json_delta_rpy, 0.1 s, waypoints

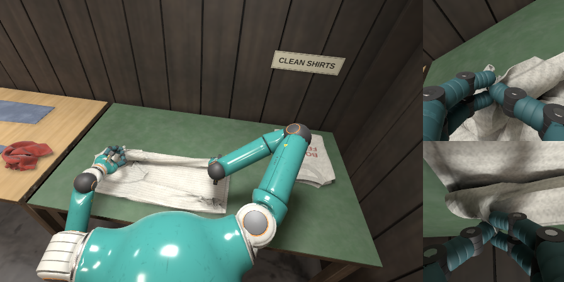R 507 -218 867, 73 -21 -65, 27 96 0, 0, tips 0 -8 145, 12 4 146, -12 3 147. L 553 228 923, 91 -29 -31, -42 -76 -50, 0, tips 0 5 141, 12 -6 144, -12 -7 144. Base. Camera -159 -53 1652, 71 -13 -69, -13 -99 5

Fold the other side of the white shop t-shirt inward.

{"right": {"position": {"x": -4.7, "y": 0.3, "z": -4.6}, "rotation": {"roll": -0.6, "pitch": -2.8, "yaw": 0.0}, "thumb": {"thumb_x": 0.0, "thumb_y": 30.4, "thumb_z": -20.5}, "index": {"index_x": 0.0, "index_y": -23.4, "index_z": -14.0}, "middle": {"middle_x": 0.0, "middle_y": -26.4, "middle_z": -16.2}}, "left": {"position": {"x": -14.2, "y": 3.8, "z": -17.3}, "rotation": {"roll": -1.2, "pitch": -3.7, "yaw": 0.0}, "thumb": {"thumb_x": 0.0, "thumb_y": -19.9, "thumb_z": -12.5}, "index": {"index_x": 0.0, "index_y": 16.9, "index_z": -9.2}, "middle": {"middle_x": 0.0, "middle_y": 18.6, "middle_z": -9.5}}, "base": {"forward": -0.1, "left": -0.1, "turn_left": 0.0}}
